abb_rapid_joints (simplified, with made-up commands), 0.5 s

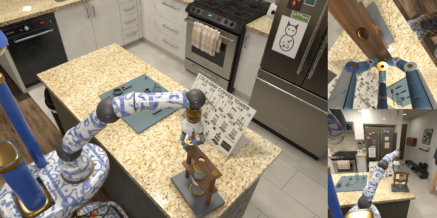R joints 49 35 12 53 -6 93 -147, 457 -370 291, 0 0 -100, -30 95 0, 25, tips 0 -20 147, 17 10 147, -18 11 147. Torso joints 590. Base. Camera -105 -838 1163, 48 55 -68, 75 -66 0
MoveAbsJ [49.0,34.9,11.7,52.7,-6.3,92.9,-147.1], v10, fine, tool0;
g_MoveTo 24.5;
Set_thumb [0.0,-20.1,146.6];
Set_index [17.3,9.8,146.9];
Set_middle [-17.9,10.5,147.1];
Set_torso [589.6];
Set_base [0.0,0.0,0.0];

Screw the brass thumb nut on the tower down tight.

MoveAbsJ [43.2,34.6,0.0,52.9,0.4,92.5,-85.3], v100, fine, tool0;
g_MoveTo 5.9;
Set_thumb [0.0,-8.3,140.9];
Set_index [1.2,1.1,137.6];
Set_middle [-2.2,1.3,138.0];
